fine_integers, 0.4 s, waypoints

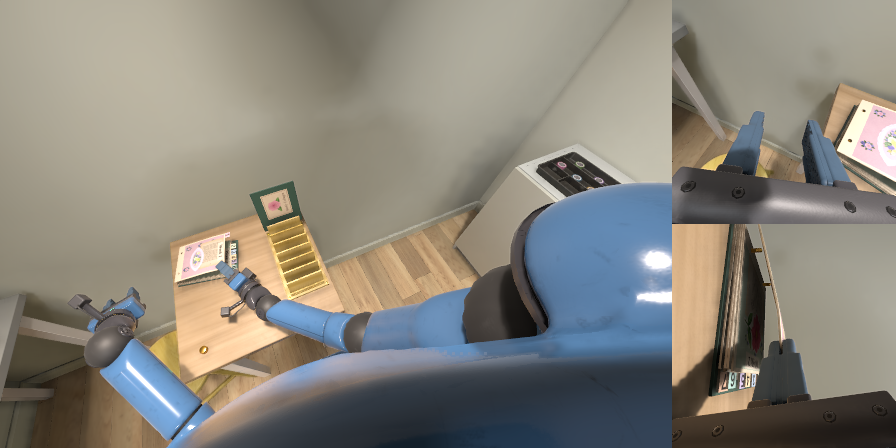R 546 201 863, 85 52 -5, -4 15 99, 2. L 499 442 939, 76 32 -56, 35 -94 -5, 42. Base. Camera 96 -25 1620, 52 -20 -83, -36 -93 0
54556,20117,86315,7834,16731,14750,161,49899,44195,93851,-25713,-4278,-13399,4168,0,0,0

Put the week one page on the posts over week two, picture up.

54537,20019,85692,7830,16728,14745,0,49898,44189,93855,-25712,-4277,-13399,4168,15,-9,-1
